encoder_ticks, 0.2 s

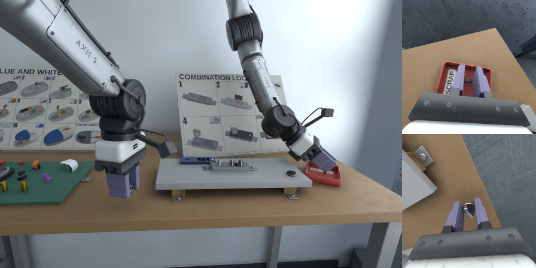R joints 28 28 -120 89 14 -52 -95, 115 -156 48, 0 0 -100, 40 -92 0, 25. L joints 6 20 -51 52 -69 -34 -56, 413 276 43, 80 16 -57, 20 -98 0, 20. Torso joints 697. Base. Camera 480 -409 275, -56 78 -26, 81 59 3
2361,2366,678,3059,2203,1452,968,25,2115,2281,1470,2642,1264,1658,1415,20,697,0,0,2048

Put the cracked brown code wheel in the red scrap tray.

2361,2366,678,3059,2204,1452,968,0,2123,2271,1463,2612,1240,1661,1447,34,697,0,0,2048
